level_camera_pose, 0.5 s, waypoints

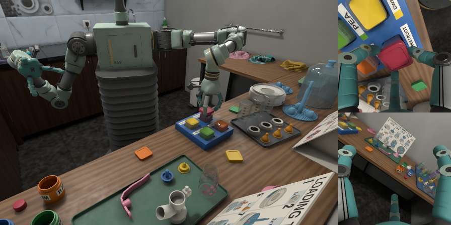R -521 283 741, 76 7 -64, -64 -6 -77, 142, tips 0 -82 147, 71 41 147, -71 41 147. L 178 439 747, -1 100 0, -61 0 79, 58, tips 0 35 146, 33 -19 146, -32 -18 146. Base. Camera 528, 0 52 85, 100 -1 0
R370571435576507436436494423142t500500500i500500500m500500500 L545610437499600500439500579058t500500500i500500500m500500500 B500500500

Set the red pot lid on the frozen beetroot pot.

L545612437501600500437500578043t500486496i478510493m522509492
